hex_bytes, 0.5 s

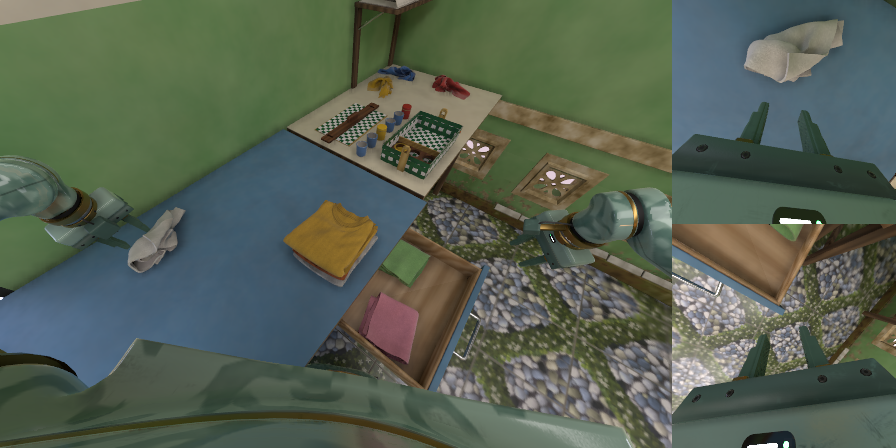R 450 482 260, -2 98 21, -10 -21 97, 42. L -470 438 281, -2 98 21, 59 -16 79, 42. Base. Head 9 54. Camera 1370, 0 81 58, 100 0 0

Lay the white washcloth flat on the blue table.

8008008008008008009D5A187AA8F462A61CB0DA70800800800800800
